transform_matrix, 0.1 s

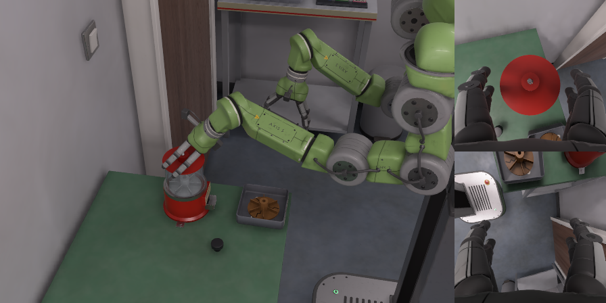R 392 -171 194, 18 14 -97, 98 -14 16, 126, tips 18 -74 147, 18 74 147, -18 74 147, -18 -74 147. L 644 46 207, 60 -16 -79, -26 -97 0, 126, tips 18 74 146, 18 -74 147, -18 -74 146, -18 74 147. Base. Camera 289 1171 1212, 15 -75 -65, -98 -19 -1
right matrix: 0.112 0.977 0.179 0.392 0.980 -0.138 0.143 -0.171 0.165 0.160 -0.973 0.194; gripper: 0.126; thumb: 0.018 -0.074 0.147; index: 0.018 0.074 0.147; middle: -0.018 0.074 0.147; ring: -0.018 -0.074 0.147
left matrix: 0.760 -0.259 0.596 0.644 -0.207 -0.966 -0.157 0.046 0.617 -0.004 -0.787 0.207; gripper: 0.126; thumb: 0.018 0.074 0.146; index: 0.018 -0.074 0.147; middle: -0.018 -0.074 0.146; ring: -0.018 0.074 0.147
base: 0.000 0.000 0.000

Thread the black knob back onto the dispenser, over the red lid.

right matrix: 0.112 0.977 0.179 0.392 0.980 -0.139 0.143 -0.171 0.165 0.159 -0.973 0.193
left matrix: 0.761 -0.259 0.595 0.645 -0.207 -0.966 -0.157 0.045 0.615 -0.004 -0.788 0.212; thumb: 0.019 0.074 0.146
